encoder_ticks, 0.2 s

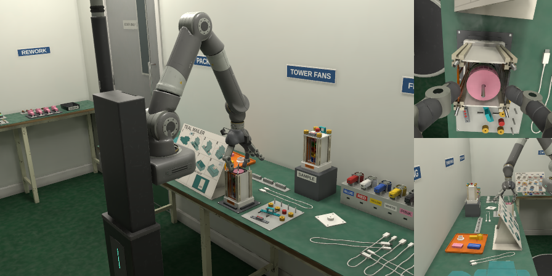R joints -5 25 -3 130 -4 30 -8, 463 21 190, 0 0 -100, 100 1 0, 58, tips 0 -42 176, 30 124 157, 0 40 178, -30 121 160. Torso joints 864. Base. Camera -709 -1259 881, 59 75 -31, 78 -63 -4
1987,2331,2016,3522,1998,2388,1956,58,0,-42,176,30,124,157,0,40,178,-30,121,160,864,0,0,2048

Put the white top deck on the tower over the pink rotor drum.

1992,2303,2010,3517,1986,2425,1946,59,0,-43,176,30,124,157,0,40,178,-30,126,156,864,0,0,2048
